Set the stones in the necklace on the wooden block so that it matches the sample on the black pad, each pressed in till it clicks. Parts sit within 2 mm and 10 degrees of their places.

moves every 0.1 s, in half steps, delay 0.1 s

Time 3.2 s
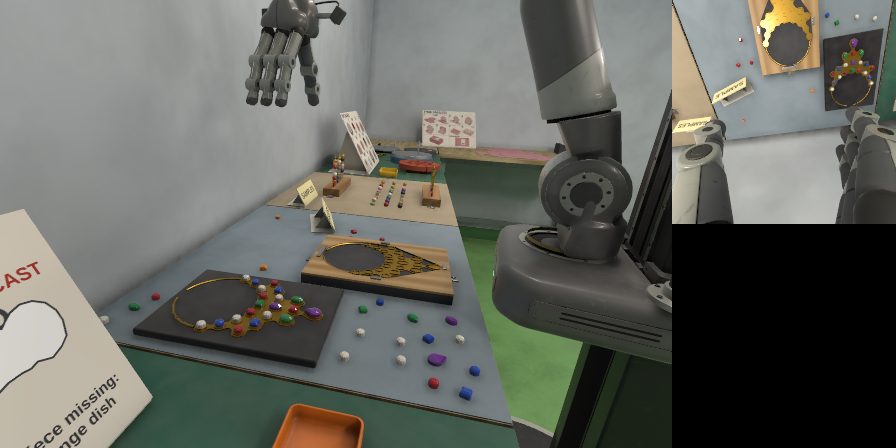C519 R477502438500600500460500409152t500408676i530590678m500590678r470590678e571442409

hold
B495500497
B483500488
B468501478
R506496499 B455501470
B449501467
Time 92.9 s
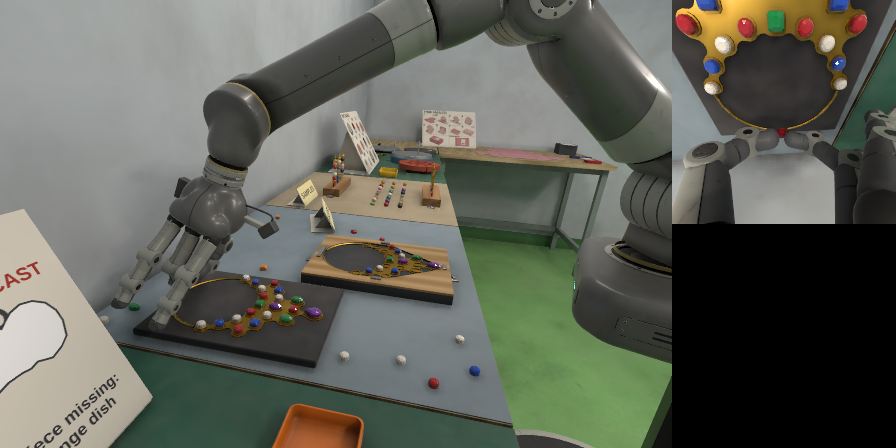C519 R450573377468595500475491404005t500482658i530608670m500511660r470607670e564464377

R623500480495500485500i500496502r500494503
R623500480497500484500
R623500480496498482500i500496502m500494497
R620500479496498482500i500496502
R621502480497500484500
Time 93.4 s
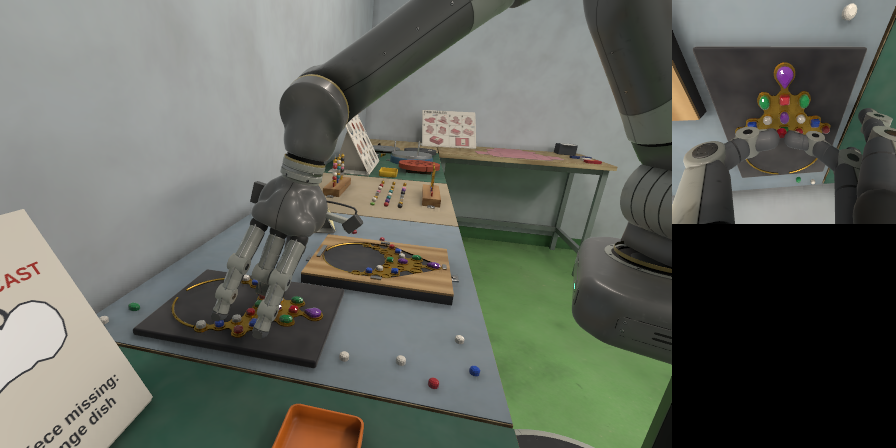C519 R481573372479598496475491404005t500482658i530603672m500511660r470601673e579452377

R622500478497500484500
R619500479497500484500
R609502482495498485500
R592508483496498486500
R574516487498500490500
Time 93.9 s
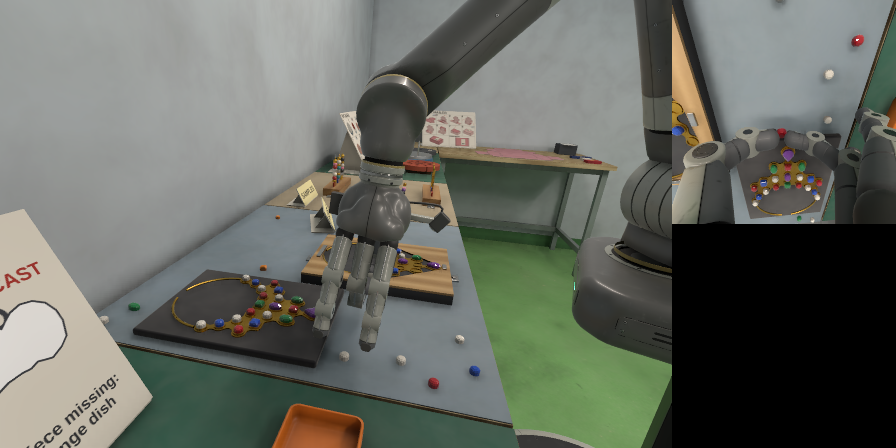C519 R513573367491599493475491404005t500482658i530601674m500511660r470601673e596443378

R549530492498500492500
R529538495499500494500
R513538498
R504528500
R500514500
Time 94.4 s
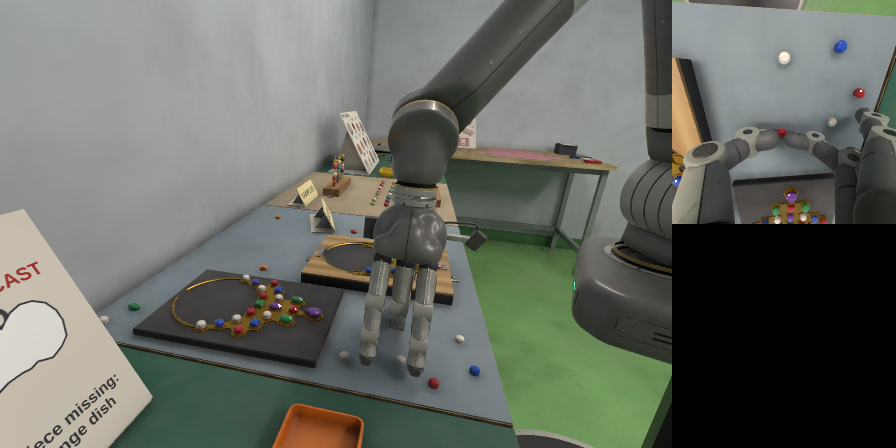C519 R526582365497600492475492404005t500482658i530601674m500511660r470601673e596443378

hold
hold
hold
R500500500t500502499m500497498
R500500500500502500500t500501500m500499500
R501492502500512500500t500498500m500502500
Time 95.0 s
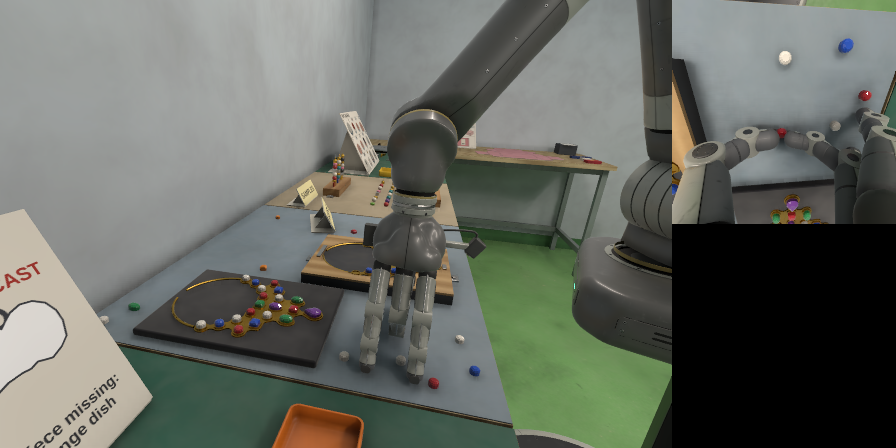C519 R526583365497600492474491404005t500482658i530601674m500511660r470601673e596443378

R501484502500524500500t500497500m500503500
R502480499500536500500t500495500m500505500
R502482499500546500500t500490500i500512493m500513500r500512493
R502488499500550500500t500494500i500516490m500511500r500518489
R503496501500546500500i500516489r500518488
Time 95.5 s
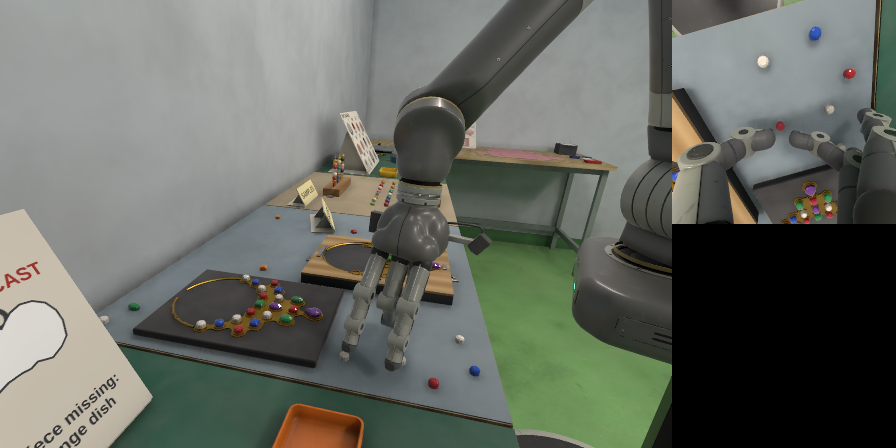C519 R526578365495600493446491417020t500475659i530606671m500519660r470606670e600441377

R501500502500528500500i500513490r500512491
R500500500500512500500i500509493r500507494
R500500500500504500500i500506495r500505496
Ri500503497
hold
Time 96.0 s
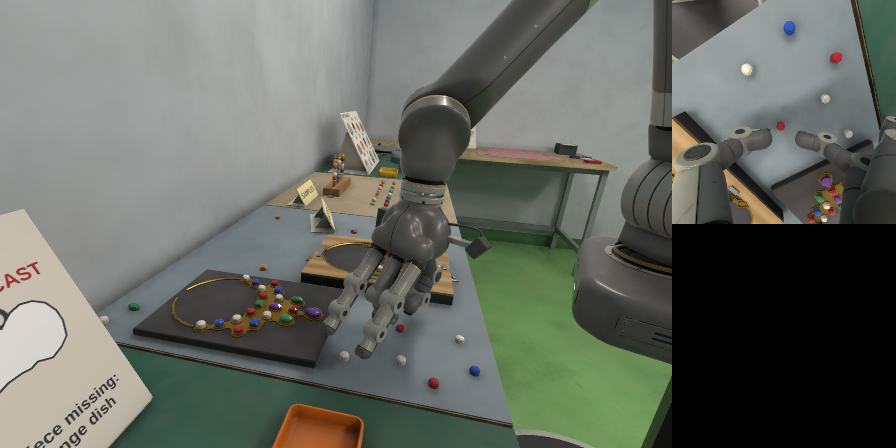C519 R526578365493600494431491429027t500473658i530623658m500524660r470625657e601441376

hold
R502510499t500506500i500501499m500494500e494502492
R503518501499498498500
R503522501t500505499
R501520502t500504499m500494499
R500514500m500494500
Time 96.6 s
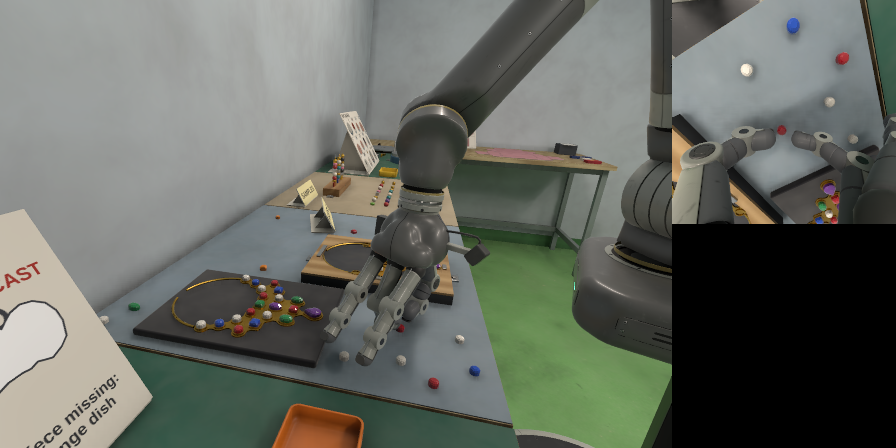C519 R526582365494600494431492428017t500478658i530624657m500519660r470624657e599442375

R499508498t500503500
R500504500t500503500m500495500
Rt500504500m500495500
Rt500504500m500495500
Rt500500499i500500501m500498498
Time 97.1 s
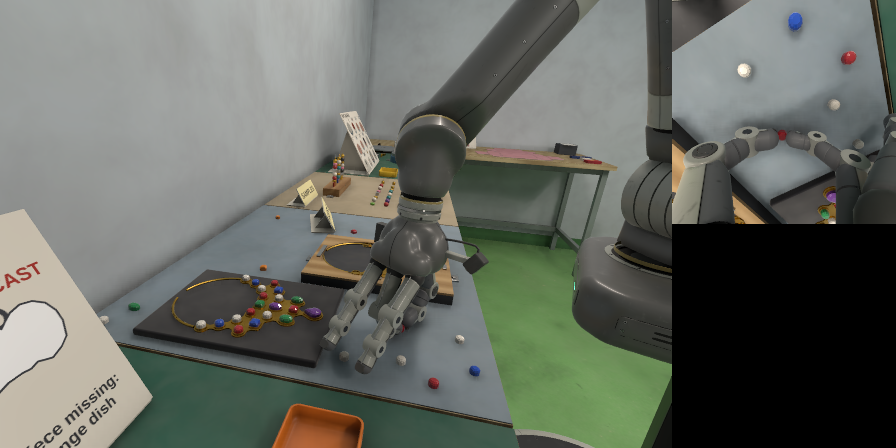C519 R526584365494600494431492428006t500482659i530624657m500512661r470624657e597442375

Rt500502498i500497503m500495496r500497503
Ri500493506r500493506
R500498500500502500500t500504498i500493506m500495498r500491508
R501488506500504500500i500492506r500492506
R501476517500510500500i500492506r500493505
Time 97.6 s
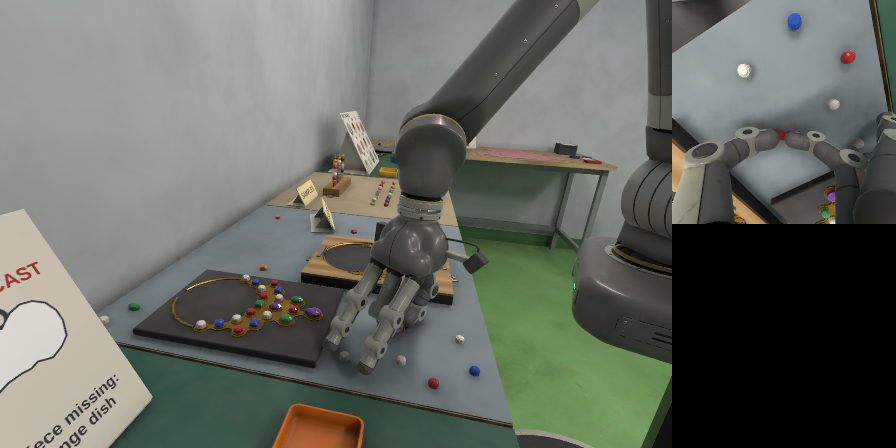C519 R526583366494600494430492429006t500482658i530617663m500511660r470615665e598442375

R502464550500530500500i500492506
R501458586500550500500i500492505
R503464609500562500500i500492505r500503498
R504472620500570500500i500493504
R503484623500574500500i500493504
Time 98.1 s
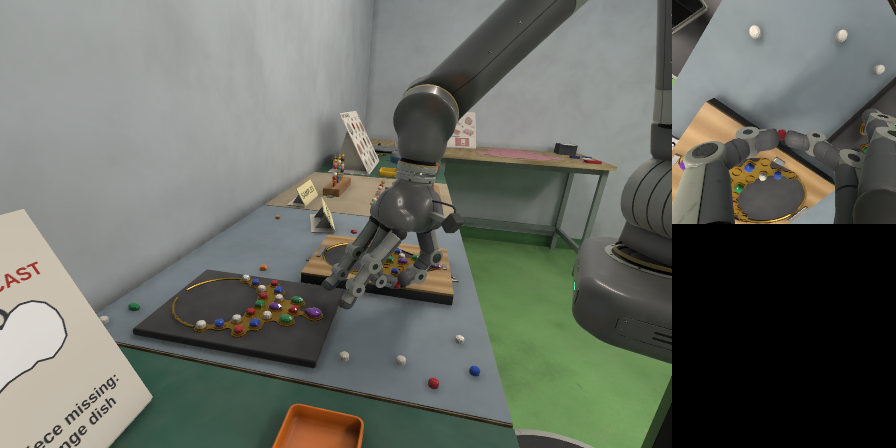C519 R527574386492600496408491463006t500482658i530606670m500511660r470607671e605440379

R503496618500570500500
R501504592502554499500
R500504562502536499500
R501504530502518499500
R500504509
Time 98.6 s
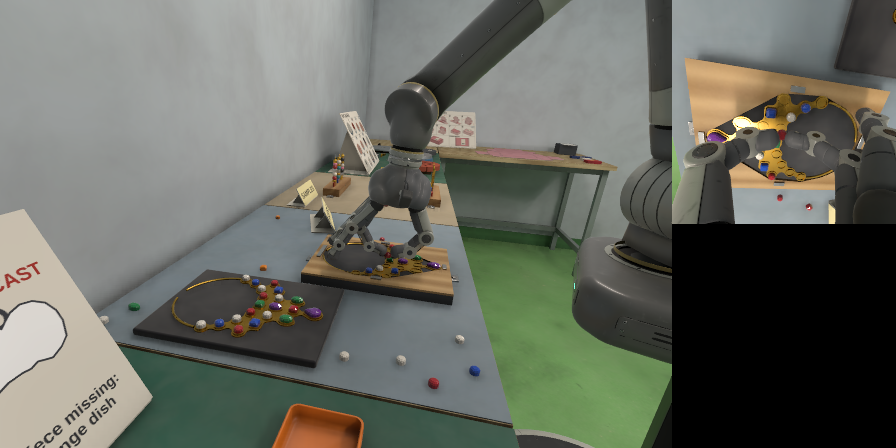C519 R527573411492600500401492514006t500482658i530601674m500511660r470609670e602440383

hold
hold
hold
R503512501
R503522501503500501500
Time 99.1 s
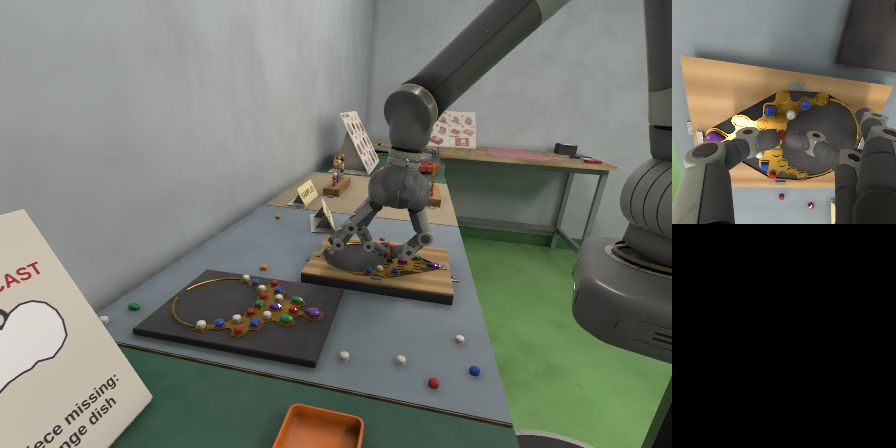C519 R526574411491600501401491514006t500482658i530601674m500511660r470609670e602440383

R502522499
R499514498
R500510500
R500508500
hold
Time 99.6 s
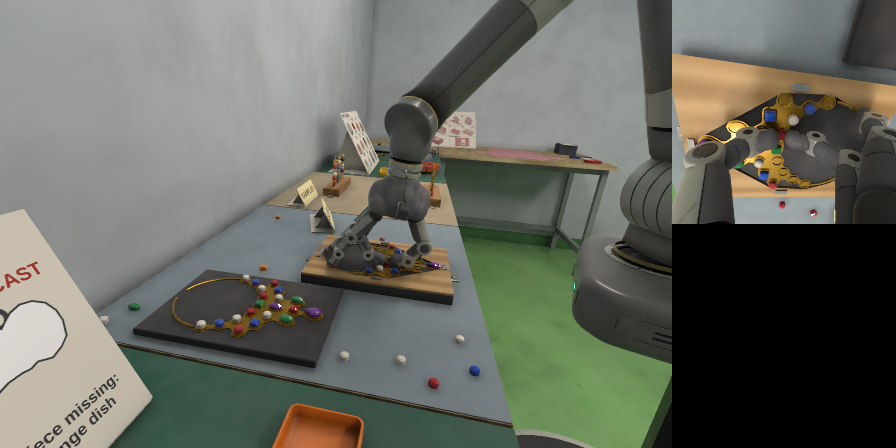C519 R527578411491600502401491514006t500482658i530601673m500511660r470609670e599441383

hold
R500502500499500498500t500502499m500496498r500501499
Rt500501499m500499499
Rt500499500i500501500m500501500r500501500
R500498500t500498500i500501500m500502500
